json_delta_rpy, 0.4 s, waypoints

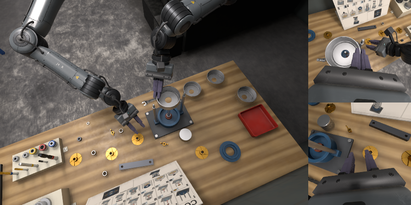R 630 -220 61, 58 27 -77, 43 -90 0, 33. L 588 -98 239, 53 -36 -77, -57 -82 0, 5. Base. Camera 884 -183 821, -42 9 -90, 36 93 -7

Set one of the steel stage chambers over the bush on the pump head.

{"right": {"position": {"x": 21.7, "y": -30.2, "z": -4.9}, "rotation": {"roll": 0.0, "pitch": 0.0, "yaw": 0.8}}, "left": {"position": {"x": 9.4, "y": 0.7, "z": -6.9}, "rotation": {"roll": 0.1, "pitch": -0.3, "yaw": 0.0}, "grip": 0.00}, "base": {"forward": -0.2, "left": -0.1, "turn_left": 0.0}}
